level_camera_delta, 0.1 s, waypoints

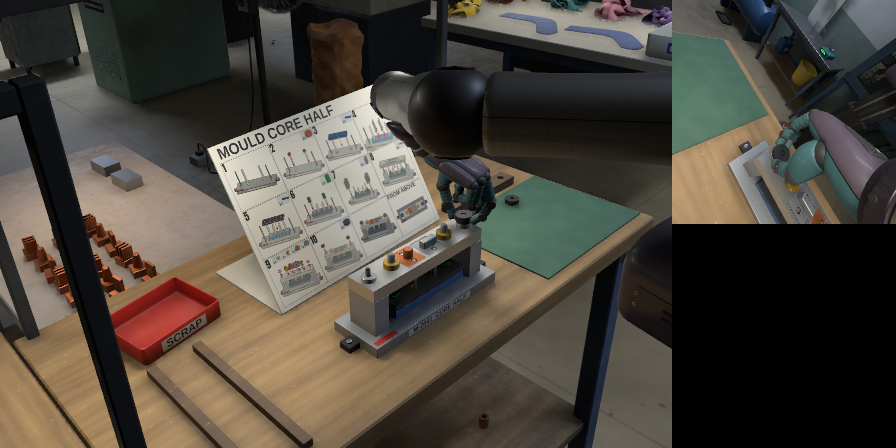R 186 575 1005, 1 100 0, 95 -1 -31, 20, tips 16 27 124, 23 61 125, 7 64 126, -11 42 56, -22 42 51. Base. Camera 702, -3 50 86, 100 6 0

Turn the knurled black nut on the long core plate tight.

R499500500500501500485t509531487i497483493m499483493r501499501l501499500 B500500500
